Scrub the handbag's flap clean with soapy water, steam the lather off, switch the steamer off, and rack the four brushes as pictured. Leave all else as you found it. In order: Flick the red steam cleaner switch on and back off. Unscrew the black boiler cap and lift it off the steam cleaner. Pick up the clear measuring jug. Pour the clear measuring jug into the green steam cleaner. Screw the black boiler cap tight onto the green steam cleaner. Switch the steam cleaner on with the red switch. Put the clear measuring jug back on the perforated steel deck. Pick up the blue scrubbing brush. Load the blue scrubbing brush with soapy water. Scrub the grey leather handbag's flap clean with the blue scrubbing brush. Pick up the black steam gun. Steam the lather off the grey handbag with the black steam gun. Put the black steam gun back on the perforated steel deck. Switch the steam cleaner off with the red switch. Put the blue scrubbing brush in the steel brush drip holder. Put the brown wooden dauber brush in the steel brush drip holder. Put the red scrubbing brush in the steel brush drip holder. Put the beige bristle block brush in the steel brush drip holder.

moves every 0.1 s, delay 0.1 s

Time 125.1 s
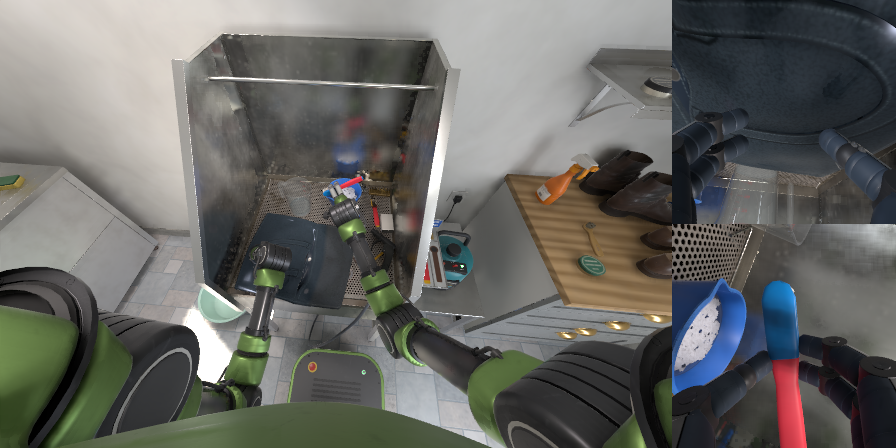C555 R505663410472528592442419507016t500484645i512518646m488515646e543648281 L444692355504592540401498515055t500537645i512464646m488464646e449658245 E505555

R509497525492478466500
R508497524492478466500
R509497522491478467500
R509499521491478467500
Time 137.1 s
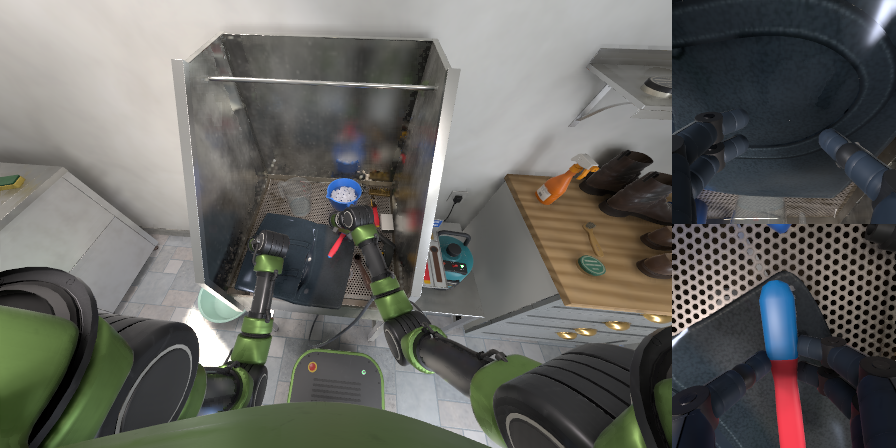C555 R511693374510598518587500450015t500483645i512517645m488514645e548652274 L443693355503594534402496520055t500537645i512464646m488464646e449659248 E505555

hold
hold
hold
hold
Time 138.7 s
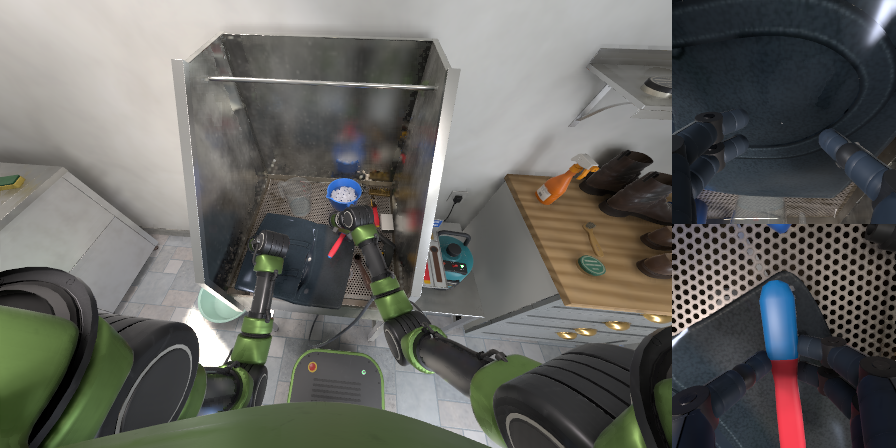C555 R511693374510598518587500450015t500483645i512517645m488515646e548652274 L443693355503594534402496520055t500537645i512464646m488464646e449659248 E505555

hold
hold
hold
hold
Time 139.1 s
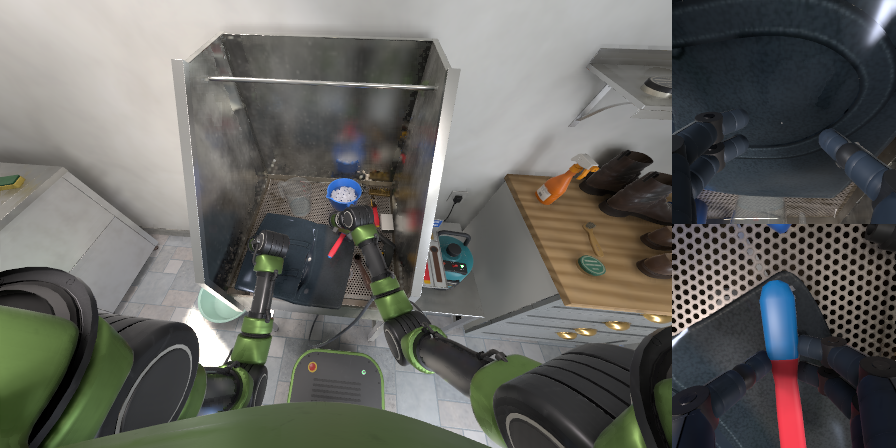C555 R511693374510598518587500450015t500483645i512517645m488515646e548652274 L443693355503594534402496520055t500537645i512464646m488464646e449659248 E505555

hold
hold
hold
hold
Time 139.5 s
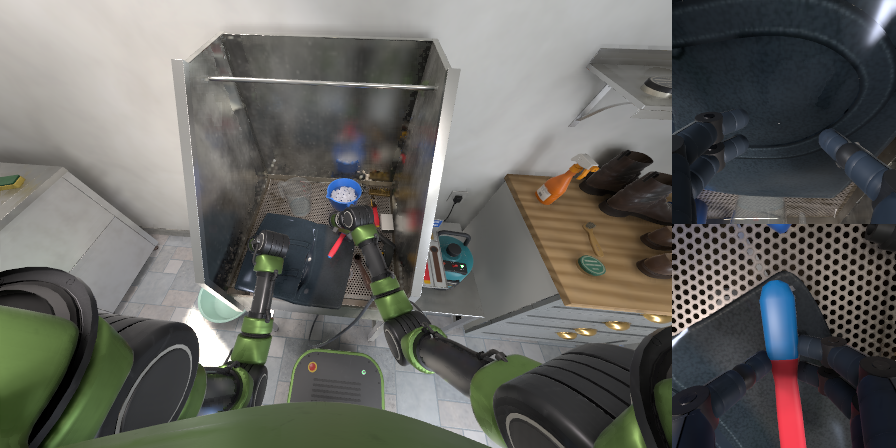C555 R511693374510598518587500450015t500483645i512517645m488515646e548652274 L443693355503594534402496520055t500537645i512464646m488464646e449659248 E505555

hold
hold
hold
hold
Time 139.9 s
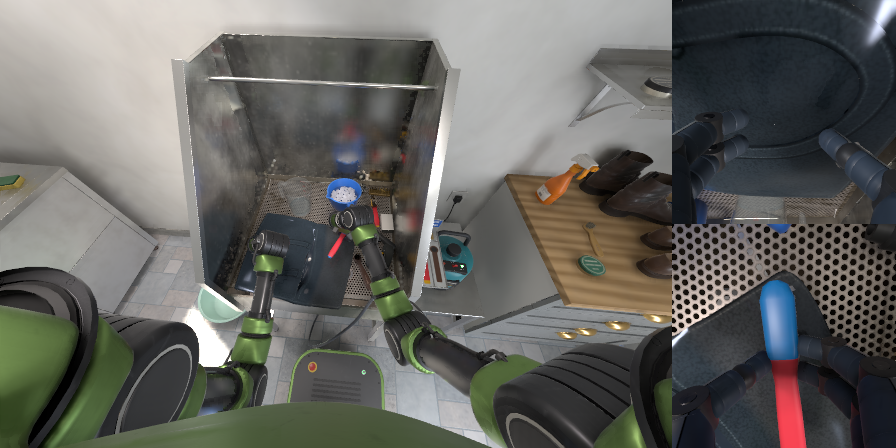C555 R511693374510598518587500450015t500483645i512517645m488515646e548652274 L443693355503594534402496520055t500537645i512464646m488464646e449659248 E505555

hold
hold
hold
hold
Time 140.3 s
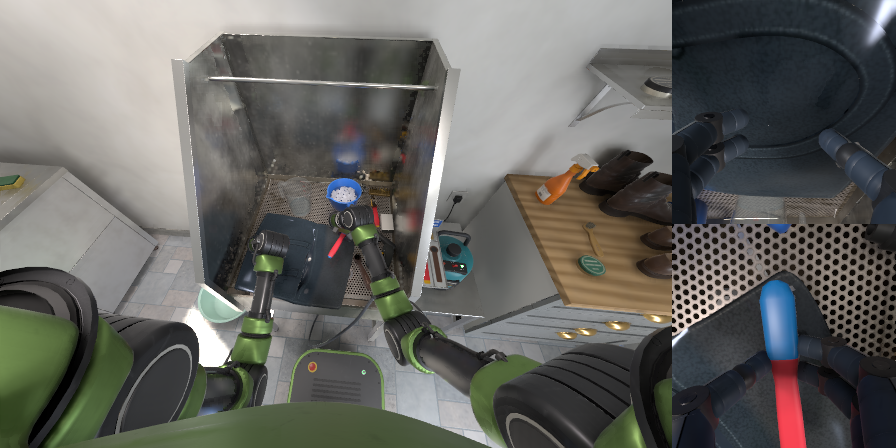C555 R511693374510598518587500450015t500483645i512517645m488515646e548652274 L443693355503594534402496520055t500537645i512464646m488464646e449659248 E505555

hold
hold
hold
hold
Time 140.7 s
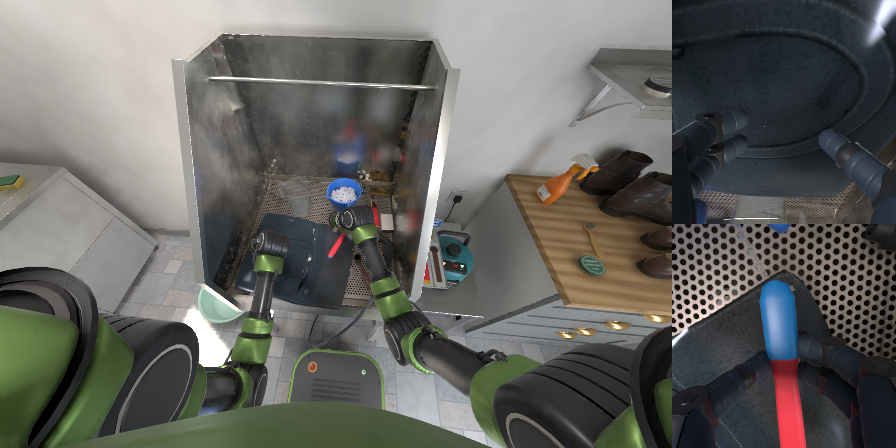C555 R511693374510598518587500450015t500483645i512517645m488515646e548652274 L443693355503594534402496520055t500537645i512464646m488464646e449659248 E505555

hold
hold
hold
hold
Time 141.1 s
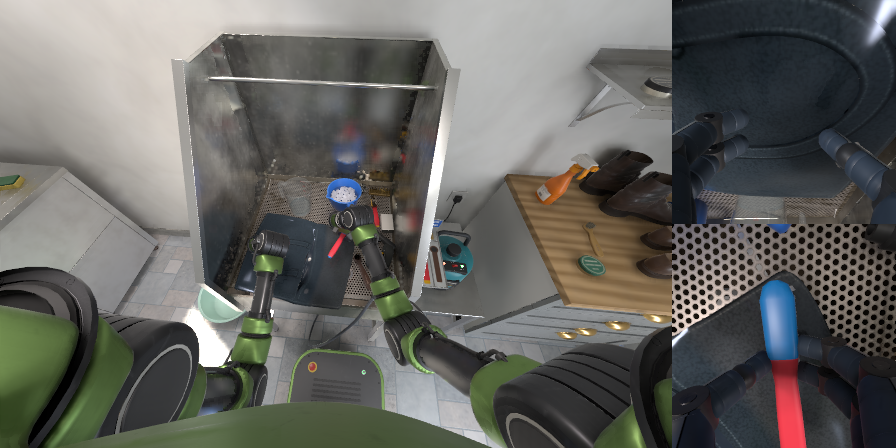C555 R511693374510598518587500450015t500483645i512517645m488515646e548652274 L443693355503594534402496520055t500537645i512464646m488464646e449659248 E505555

hold
hold
hold
hold
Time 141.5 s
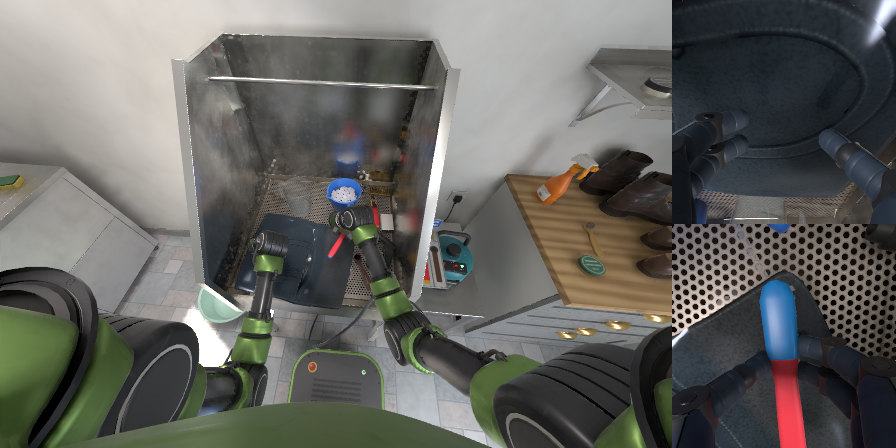C555 R511693374510598518587500450015t500483645i512517645m488515646e548652274 L443693355503594534402496520055t500537645i512464646m488464646e449659248 E505555

hold
hold
hold
hold
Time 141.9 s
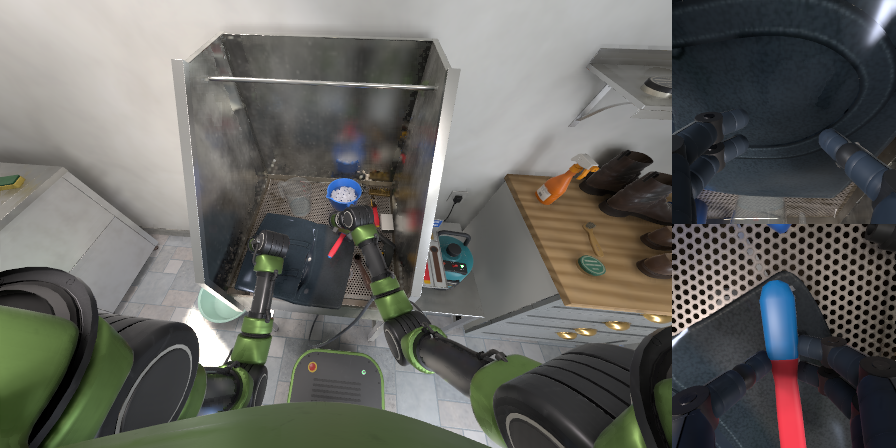C555 R511693374510598518587500450015t500483645i512517645m488515646e548652274 L443693355503594534402496520055t500537645i512464646m488464646e449659248 E505555

hold
hold
hold
hold
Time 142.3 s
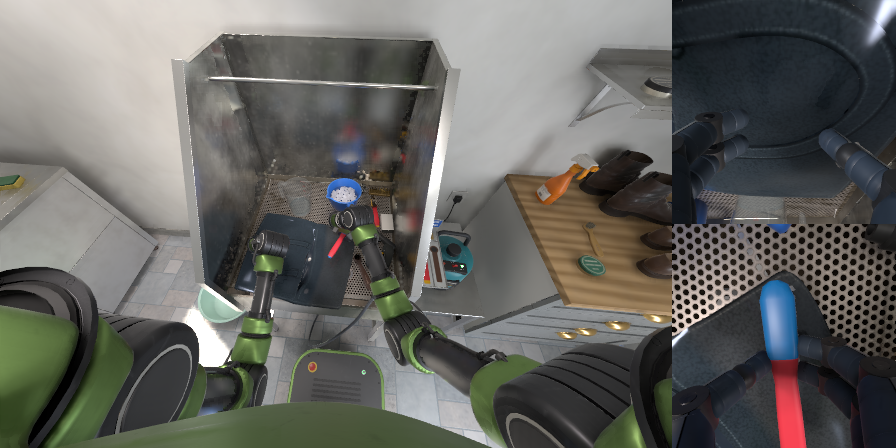C555 R511693374510598518587500450015t500483645i512517645m488515646e548652274 L443693355503594534402496520055t500537645i512464646m488464646e449659248 E505555

R500505499501503503500 L500507499
R500511500502506505500 L500515499
R500516499502509507500 L500521499
R500517499502509507500 L500520499
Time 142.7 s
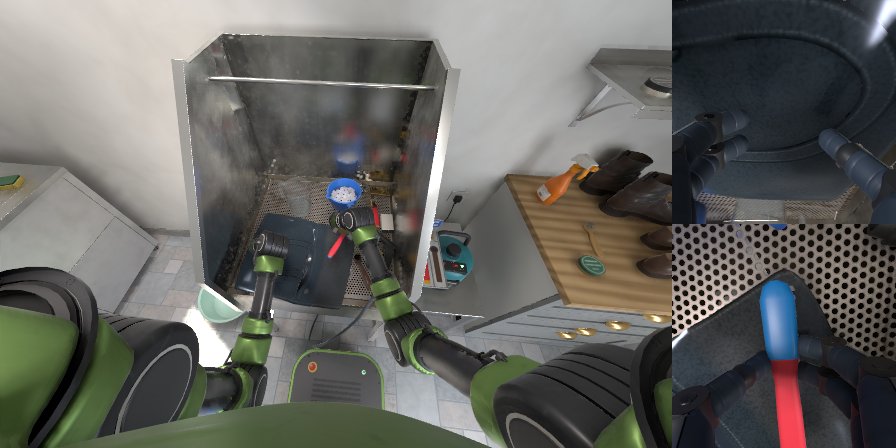C555 R511696374508598519584504447015t500483645i512517645m488515646e549653272 L443696355503594534402496520055t500537645i512464646m488464646e449658248 E505555

R500516499502507506500 L501516499
R500513499502505504500 L501513499
R500510500 L501511499500500499500t500500501
R500508499 L501511499
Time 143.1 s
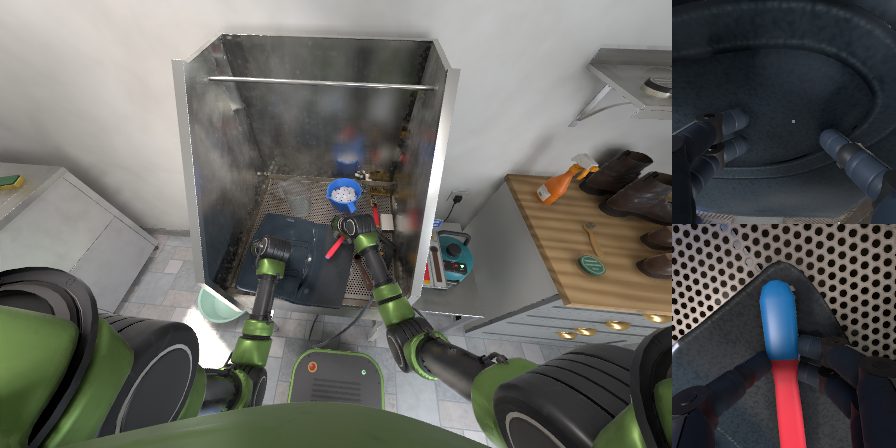C555 R511701374503598521579510440015t500483645i512517645m488515646e550654270 L443701355503594534402496520056t500538645i512465646m488464646e449658247 E505555

L501509499
L501507499i500498501
Lt500497500i500497501
hold
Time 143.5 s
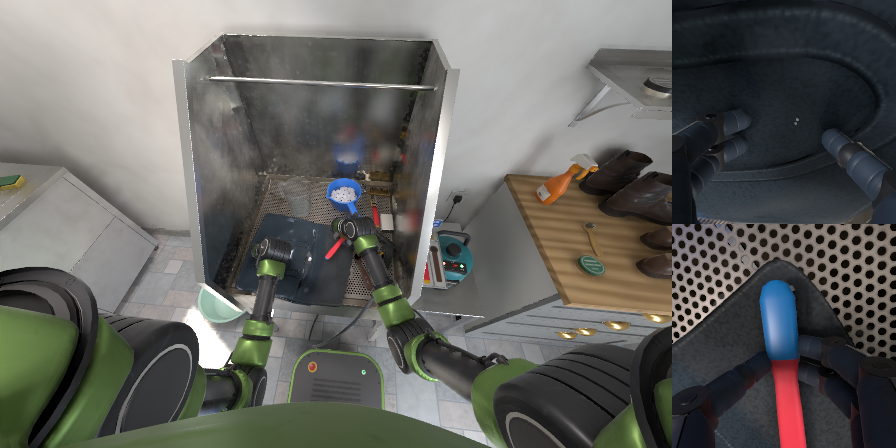C555 R510702375503598521579510440015t500484645i512517645m488515646e550654270 L443702356503594534402496520057t500539646i512466646m488464646e449659248 E505555

Rm500480491 Lt500496500i500496502
Li500495502
Lt500496500
Lt500496500i500494502
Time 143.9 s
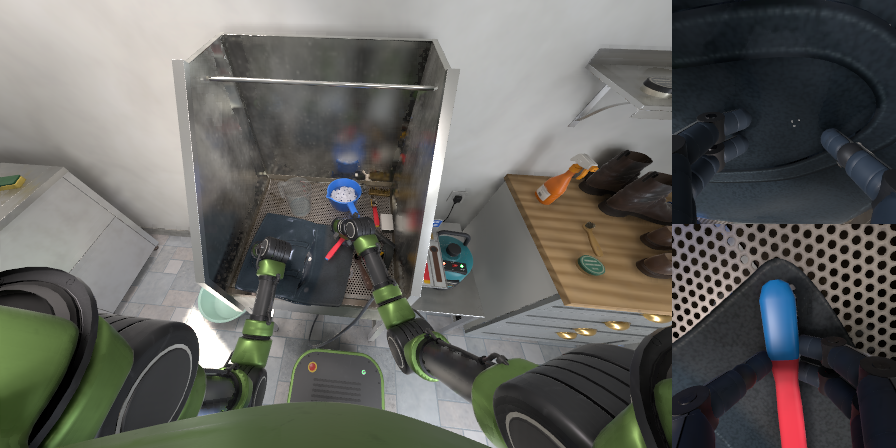C555 R510702375503598521579510440015t500484645i512517645m488515646e550654270 L442702356504594534402496520056t500538646i512466646m488464646e449659248 E505555

hold
hold
Li500493502
hold
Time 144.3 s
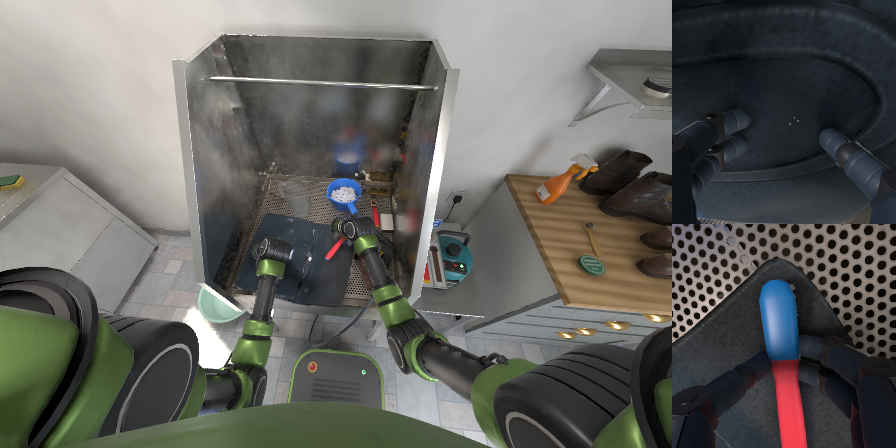C555 R510702375503598521579510440015t500484645i512517645m488515646e550654270 L442702356504594534402497520055t500537646i512466646m488464646e449659248 E505555

Li500492502
R500501500 L501505499
hold
R500502500 Li500491501
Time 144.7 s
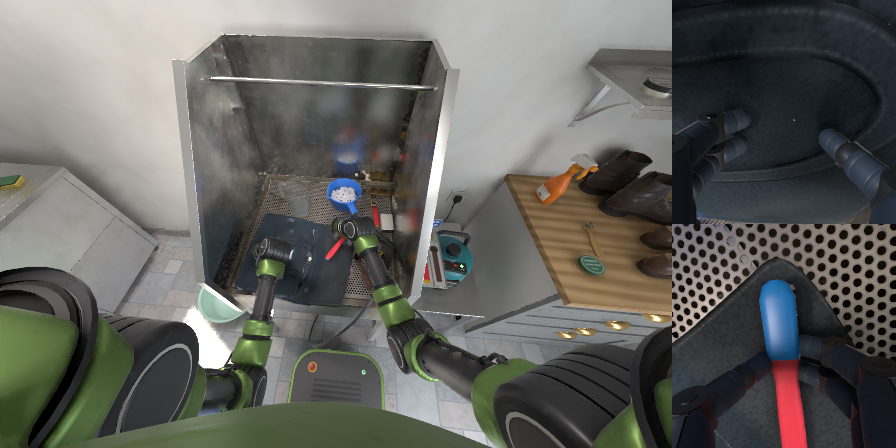C555 R510702375503598521579510440015t500484645i512517645m488515646e550654271 L442702356504594534402497520055t500537646i512466647m488464646e449659248 E505555

Lt500497499
hold
Li500490501
hold
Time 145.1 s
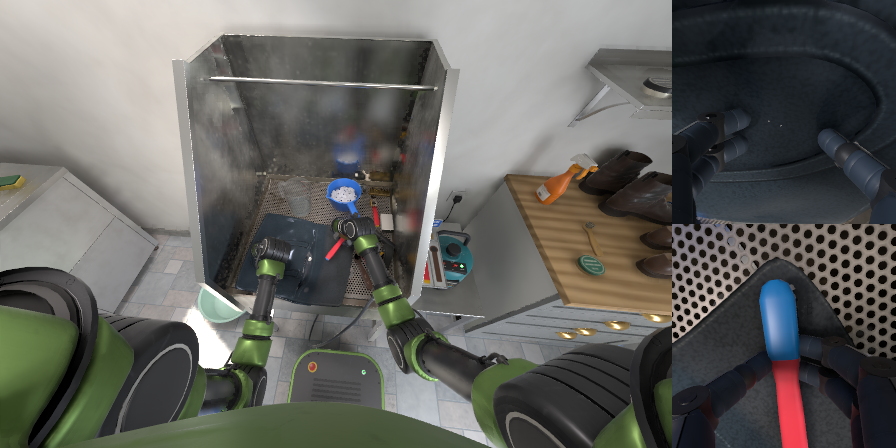C555 R510703375503598521579510440015t500484644i512517645m488515646e550654271 L442702356504594534402497520053t500535645i512466646m488464646e449659248 E505555

Lt500499500
hold
Lt500500501i500489501
hold
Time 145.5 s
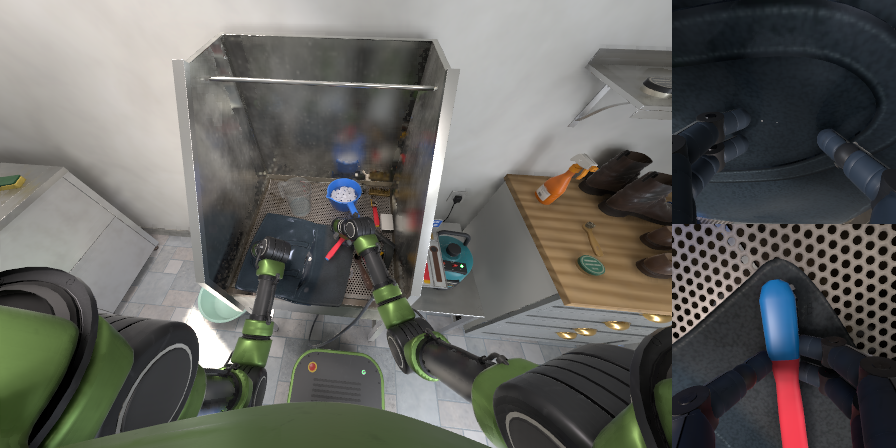C555 R510703375503598521579510440015t500484644i512517645m488515646e550654271 L442702356504594534402497520053t500535645i512466646m488464646e449659248 E505555

Lt500501501
Li500488501
hold
Lt500502500
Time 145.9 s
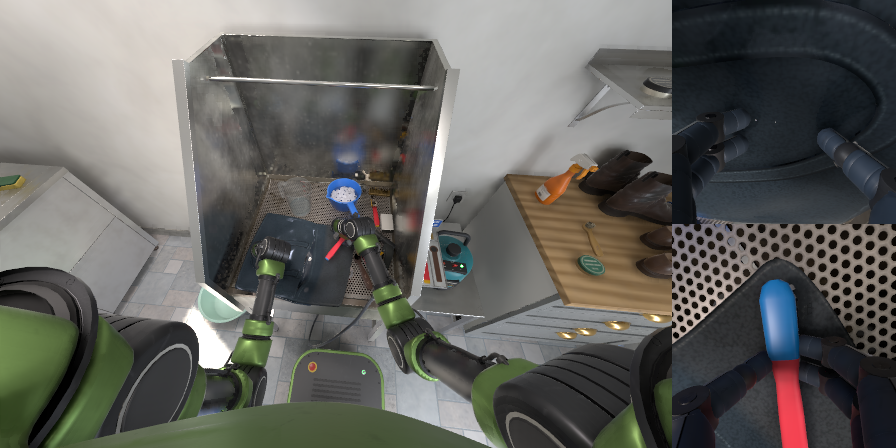C555 R510703375503598521579511440015t500484644i512517645m488515646e550654271 L442702356504594534402497520054t500536646i512465646m488464646e449659248 E505555

Li500488501
L501505499i500487501
hold
Rt500526487m500479490 Lt500502500
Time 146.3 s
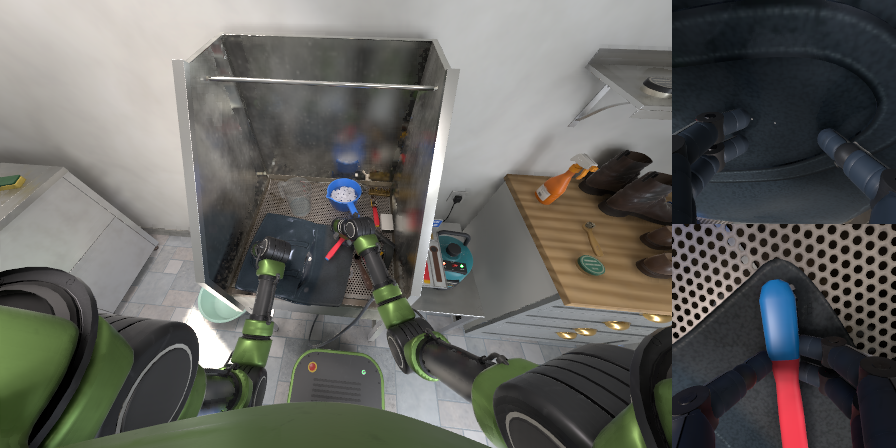C555 R510703375503598521579511440015t500484644i512517645m488515646e550654271 L442702356504594534402497520054t500536645i512465646m488464646e449659248 E505555

Lt500503501
Li500486502
hold
Lt500504500
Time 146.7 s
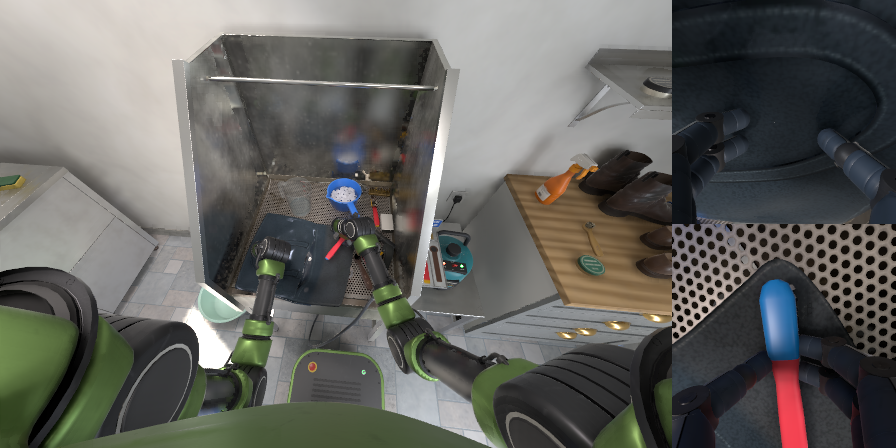C555 R510703375503598521579511440015t500484645i512517645m488515645e550654271 L442702356504594534402497520054t500536646i512465646m488464646e449659248 E505555

hold
Li500485501
hold
hold
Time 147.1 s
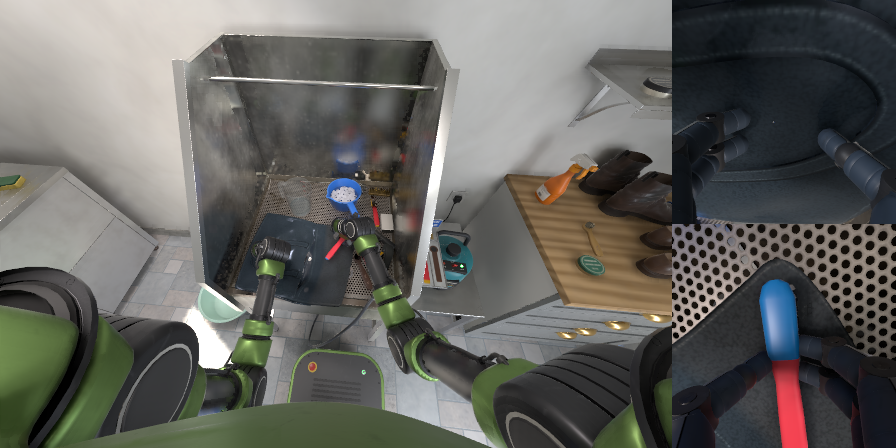C555 R510703375503598521579511440015t500484645i512517645m488515645e550654271 L442702356504594534402497520054t500536645i512465646m488464646e449659248 E505555

Lt500505501i500484501
hold
hold
Li500483501
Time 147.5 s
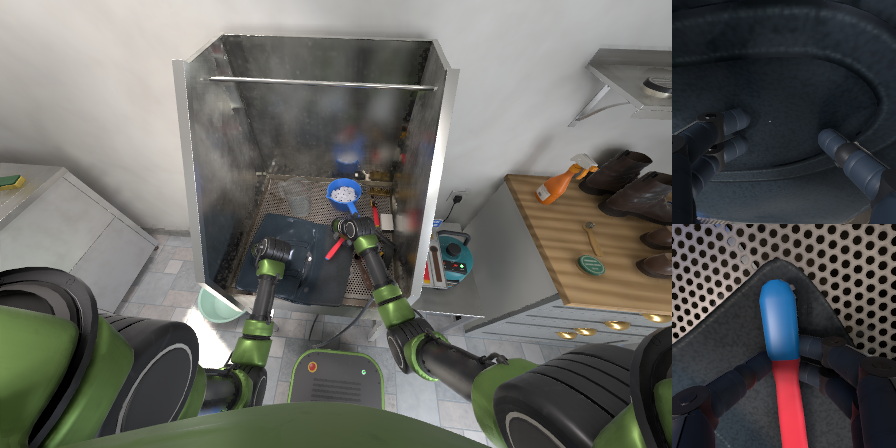C555 R510703375503598521579511440015t500484645i512517645m488515645e550654271 L442702356504594534402497520054t500536645i512465646m488464646e449659248 E505555

hold
hold
Lt500506501
Li500482501
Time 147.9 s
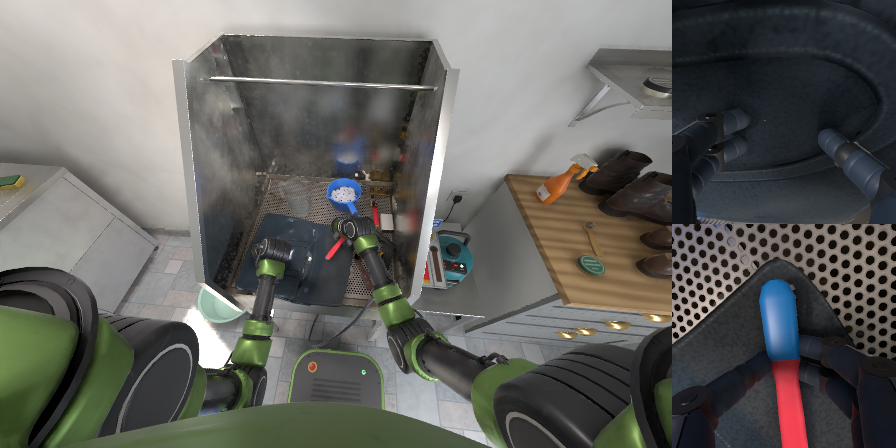C555 R510703375503598521579511440015t500484645i512517645m488515645e550654271 L442702356504594534402497520054t500536645i512465647m488464646e449659248 E505555

R503501501
R512501507
R521501511 Lt500506500
R527501510 Li500481500
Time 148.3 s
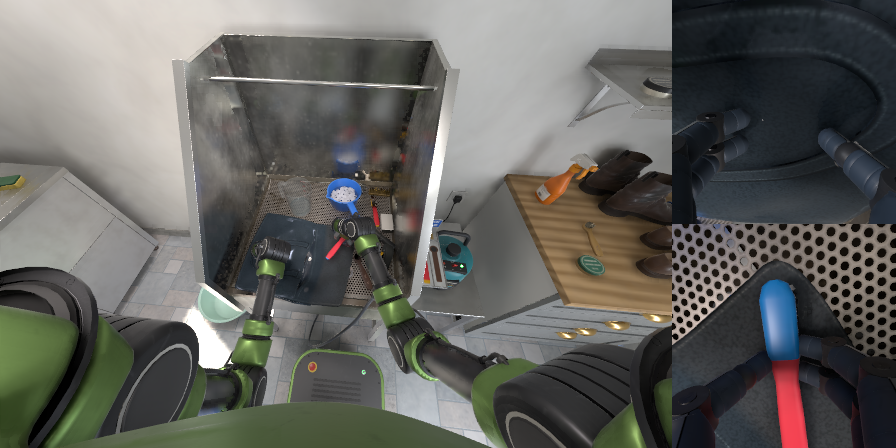C555 R512703376503598521579511440015t500484645i512517645m488515645e550653272 L442702356504594534402497520054t500536646i512465647m488464646e449659248 E505555

R521501507
R496501507 Lt500507500
R467501510 Li500483501
R441501513
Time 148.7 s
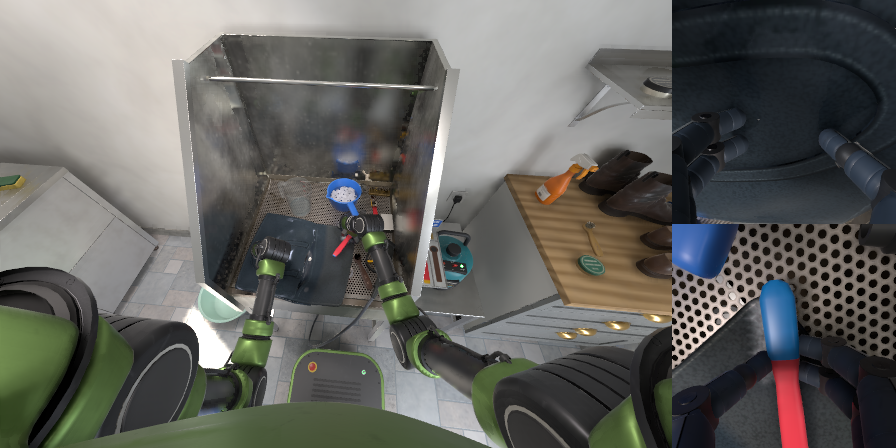C555 R516703379503598521579511440015t500484644i512517645m488515645e550653274 L442702356504594534402497520057t500537645i512462646m488464646e448659248 E505555

R429501514 Lt500505501
R428499513 Lt500498500i500499500m500502500
R443498509 Lt500493499i500505500m500505500
R482500499 Lt500489498i500509499m500508499
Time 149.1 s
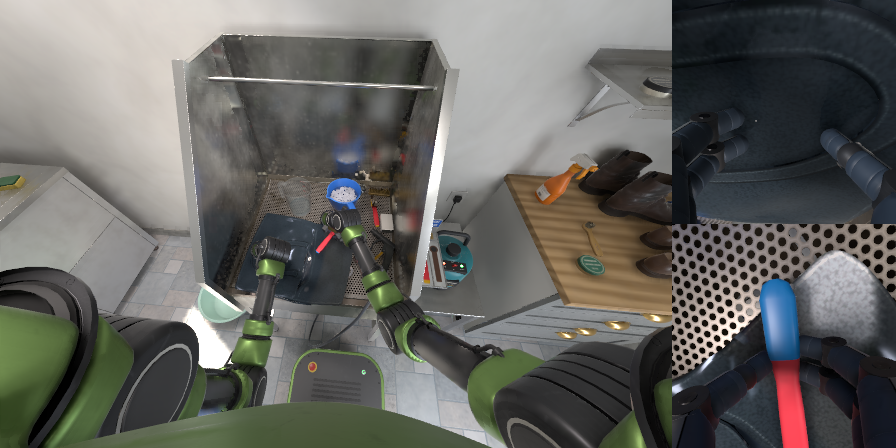C555 R495702384504598521579510440014t500485644i512517645m488515645e540647283 L442702356504594534402497520057t500538645i512461646m488465646e449659248 E505555

R522503491
R555504485 Lt500493500i500506500m500503500
R570502483 Lt500496500i500506500
R571501482 Lt500497501i500505501m500498501
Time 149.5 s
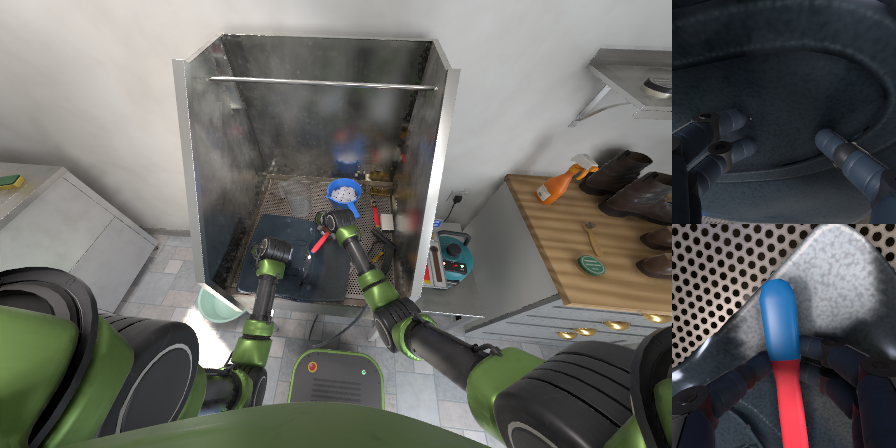C555 R504703380503598521579510440014t500485644i512517645m488515645e546651277 L443702356504594534402497520050t500534645i512463646m488471646e449659248 E505555

R560501480 Lt500498500
R536501476t500525488i500476489m500478490 Li500503500m500498500
R509501475 Lt500498500i500503500
R481501483
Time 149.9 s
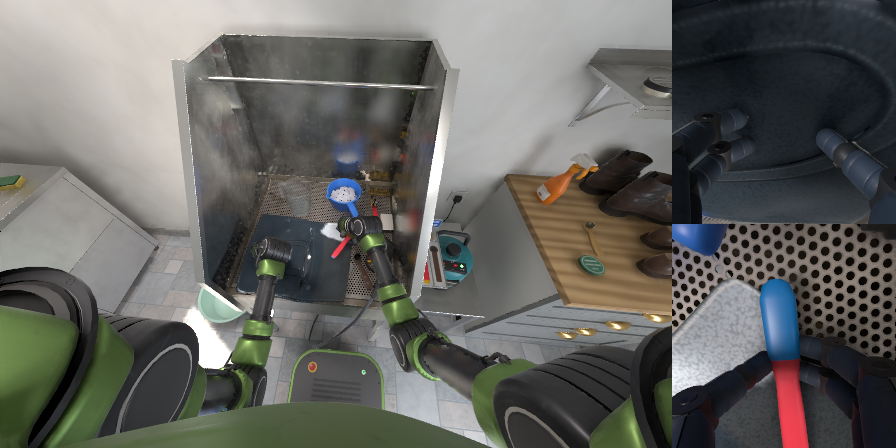C555 R518703373503598521579511440014t500485644i512517645m488515645e552655268 L442702356504594534402497520051t500535645i512463646m488470646e448659248 E505555

R459501493 Lt500498500m500499500
R441501504 Lt500498500i500502501
R430500509
R430499510
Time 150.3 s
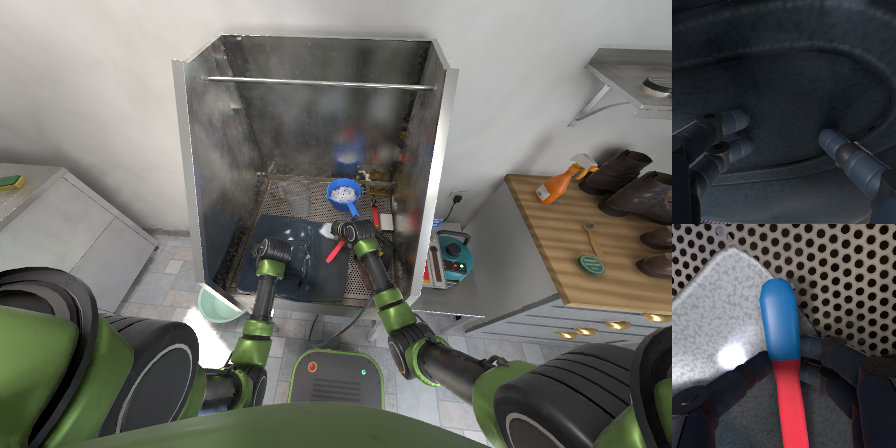C555 R502703373503598521579510440014t500485644i512517645m488515645e547653271 L442703356504594534402497520053t500537645i512465646m488469646e449659248 E505555

R441498504 Lt500497500
R463499491
R488499480 Lm500499500
R515501476t500521491i500478491m500481492
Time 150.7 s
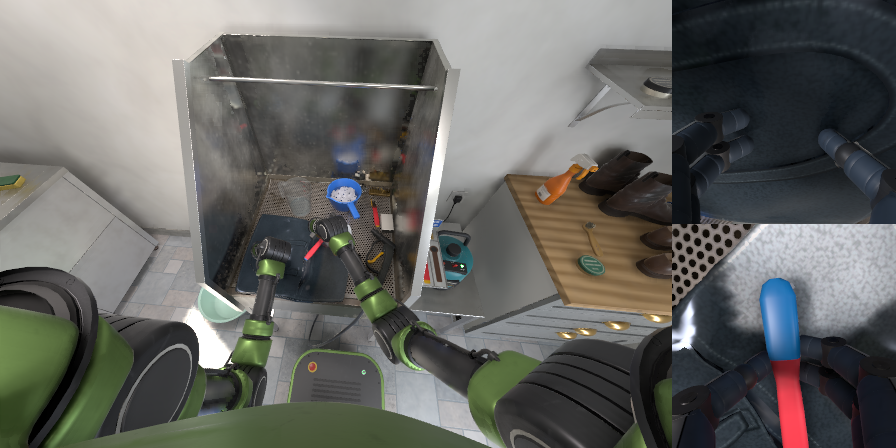C555 R487702373504598521579510440014t500485644i512517645m488515645e541651274 L443703356504594534402497520052t500536645i512465646m488469646e449659248 E505555

R538502478t500518493i500480492m500483493
R556502482t500521491i500478490m500481492
R566502483t500525488i500476489m500479490
R566501483
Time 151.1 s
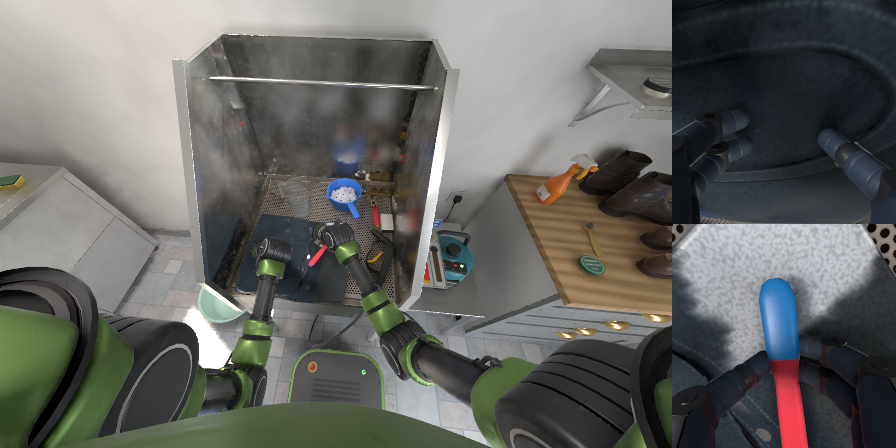C555 R502703365503598521579511440014t500484645i512516645m488514645e549655264 L443703356504594534402497520053t500536645i512465646m488468646e449659248 E505555

R556501480500499500500
R534501476500496500500m500480491
R509501475500494500500
R483501483500495499500
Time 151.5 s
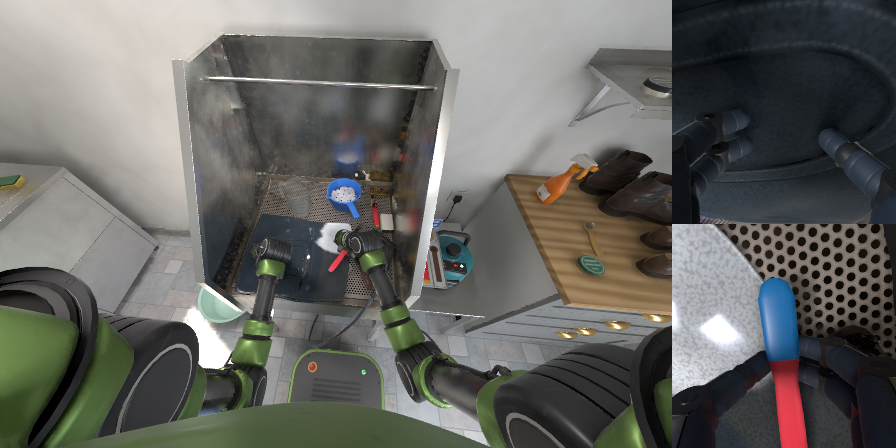C555 R515703358502598521581511442014t500484645i512516645m488514645e555658255 L442702356504594534402497520053t500537645i512465646m488468646e449659248 E505555

R462500494
R445501504
R436500509500499500500
R436499509
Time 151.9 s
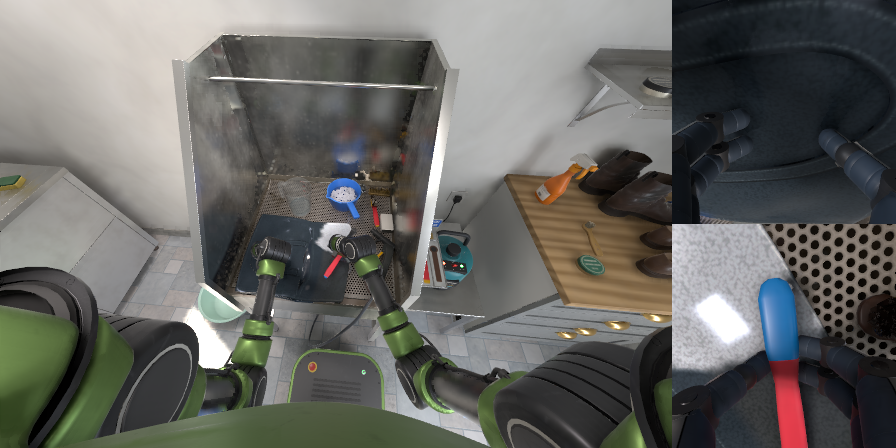C555 R500703358502598521582510444014t500484645i512516645m488514645e551657259 L442702356504594534402497520053t500537645i512465646m488468646e449659248 E505555

R445498503500498501500t500519492i500481492m500485494
R466498490500496501500t500517493i500483493m500486495
R489499479500494500500
R515500476500494500500
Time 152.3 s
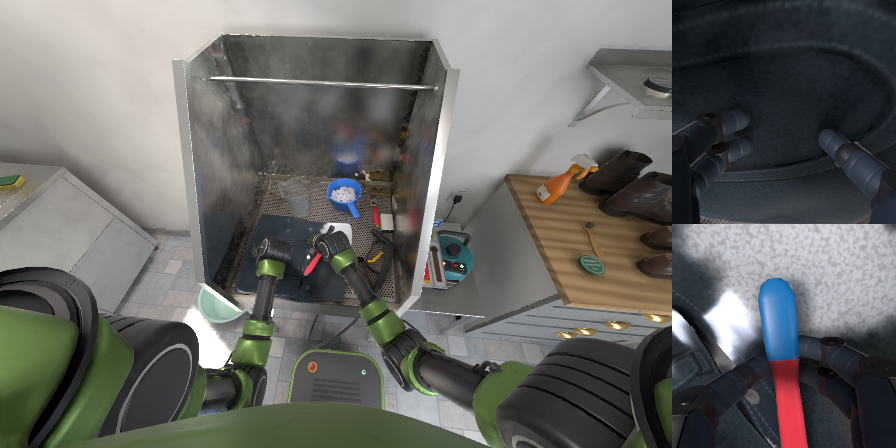C555 R487702356501598521584510447014t500484645i512516645m488514645e547656262 L443703356504594534402497520053t500536645i512465646m488468646e449659248 E505555

R536502478
R553502482t500519492i500482492m500486494
R561501484t500522490i500480491m500484493
R561500484500499500500t500524489i500478490m500482492
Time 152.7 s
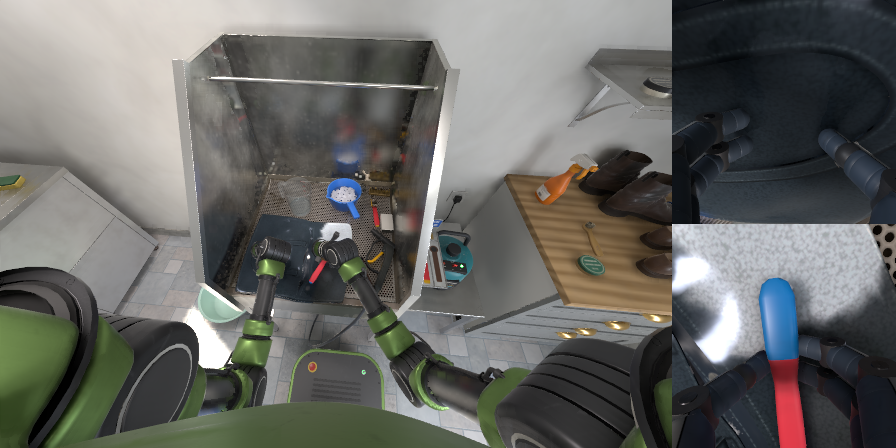C555 R498703350500598521586510450014t500484645i512516645m488514645e554658252 L442702356504594534402497520053t500536645i512465646m488468646e449659248 E505555

R551500482500498500500t500526487i500476489m500480491
R531501477500496500500
R507501476500495499500
R482501483500495499500
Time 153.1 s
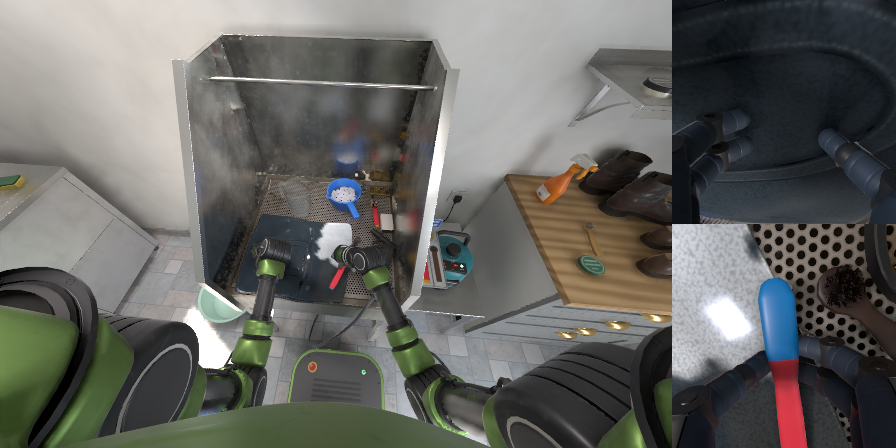C555 R513703343499598521588511453014t500484645i512516645m488514645e559659243 L442702356504594534402497520053t500537645i512465646m488468646e449659248 E505555

R469501492t500525488i500477489m500481491
R473500498t500524489i500478490m500482492
Rt500521491i500480491m500484493
Rt500519492i500481492m500485494
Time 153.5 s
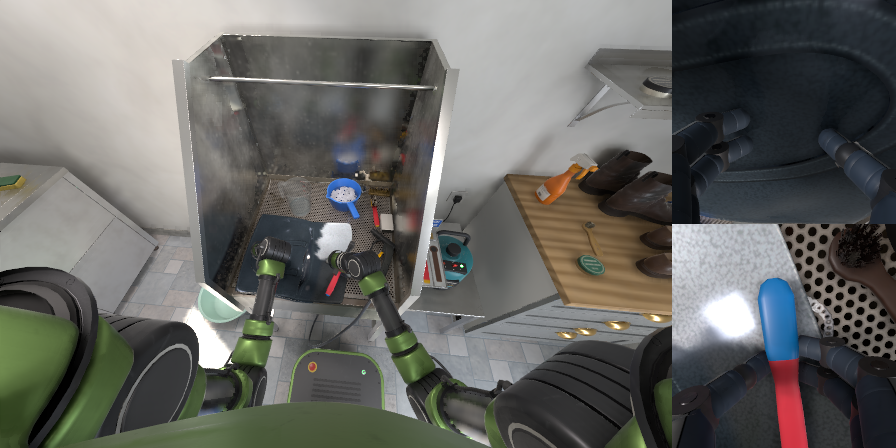C555 R505703341499598521589510456014t500484645i512516645m488514645e558659244 L442703356504594534402497520053t500537645i512465646m488468646e449659248 E505555

Rt500522490i500479490m500483493
Rt500525488i500477489m500481492
Rt500526487m500480491
hold
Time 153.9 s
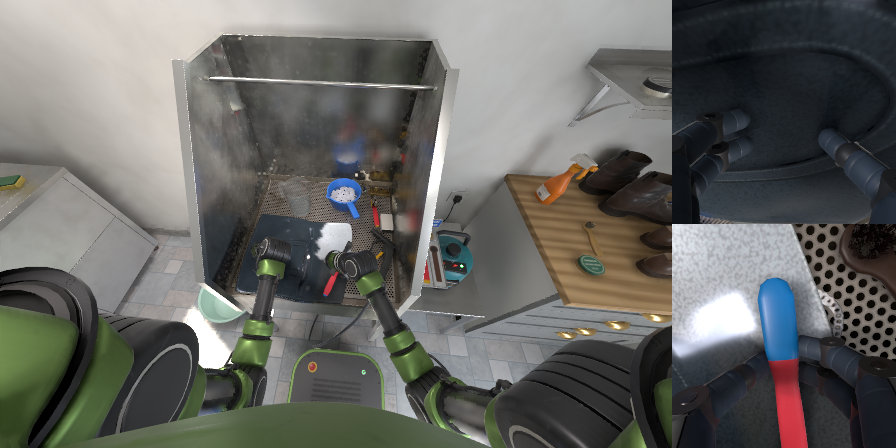C555 R505703341499598521589510456014t500484645i512516645m488514645e558659244 L442702356504594534402497520053t500537645i512465646m488468646e449659248 E505555

hold
hold
hold
hold
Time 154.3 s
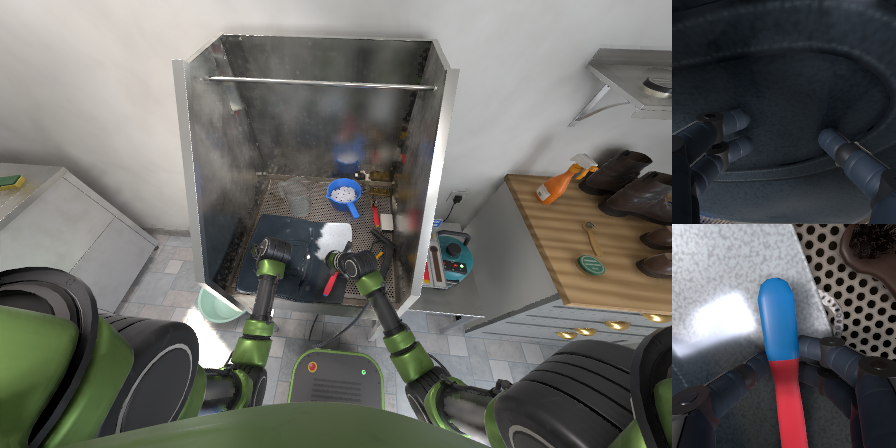C555 R505703341499598521589510456014t500484645i512516645m488514645e558659244 L442702356504594534402497520053t500537645i512465646m488468646e449659248 E505555

hold
R478501505
R456501509
R442500510500499500500
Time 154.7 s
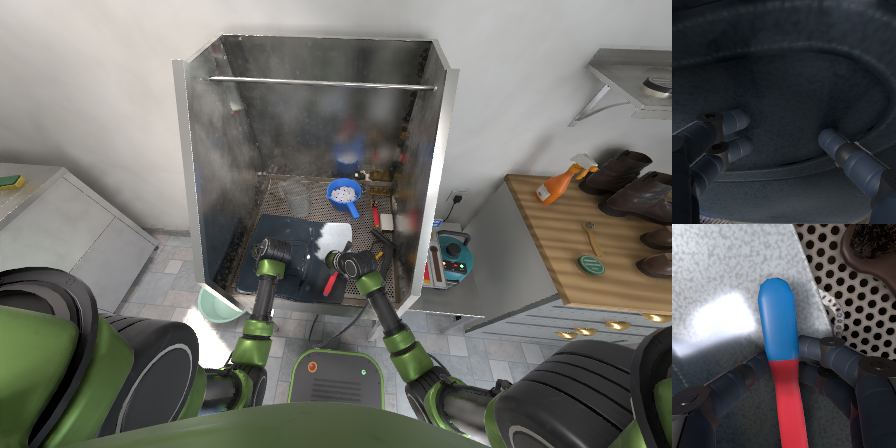C555 R502703342499598521589510456014t500484645i512516645m488514645e556658248 L442702356504594534402497520053t500537645i512465646m488468646e448659248 E505555

R444499506500498500500
R461499493500496500500t500523489i500478489m500482492
R482499481500495501500t500518493i500481492m500486494
R508500475501495501500t500521491i500479490m500483493
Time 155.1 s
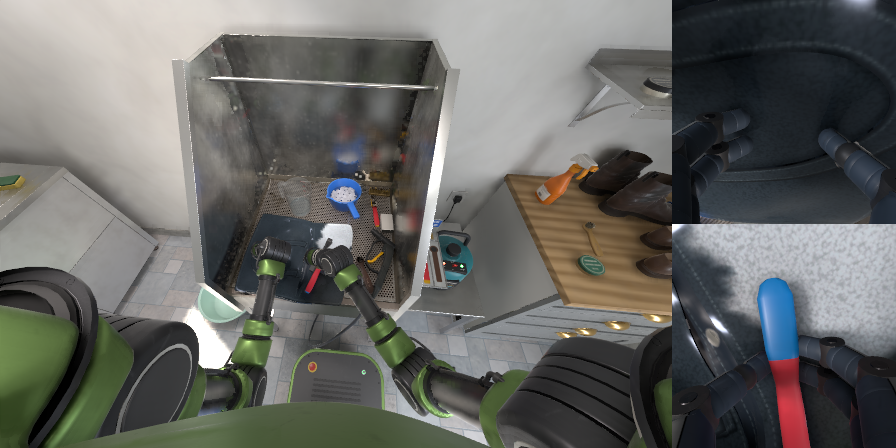C555 R485703341499598521591510459014t500484644i512516645m488514645e552658253 L443703356504594534402497520053t500536645i512465646m488468646e449659248 E505555

R530501477t500524489i500477489m500481492
R550502481501498500500t500525488i500476488m500480491
R560502484500499500500
R562501484
